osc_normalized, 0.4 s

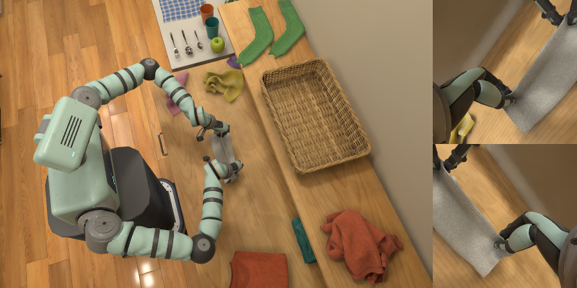R 544 -75 854, -1 0 -100, 98 18 -1, 3, tips 14 27 105, 18 42 105, 7 43 106. L 542 104 854, -1 0 -100, -98 19 1, 2, tips 14 -28 105, 17 -41 105, 5 -43 106. Base. Camera 399 -444 2130, 8 37 -93, 96 -28 -4

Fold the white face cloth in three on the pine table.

[-0.024, 0.002, 0.063, 0.013, -0.070, 0.006, 1.00, 0.000, 0.000, 0.000, 0.001, -0.010, -0.007, 0.000, 0.000, 0.000, -0.022, 0.002, 0.065, -0.016, -0.063, -0.002, 1.00, 0.000, 0.000, 0.000, 0.000, 0.000, 0.000, 0.000, 0.000, 0.000, 0.000, 0.000, 0.000]
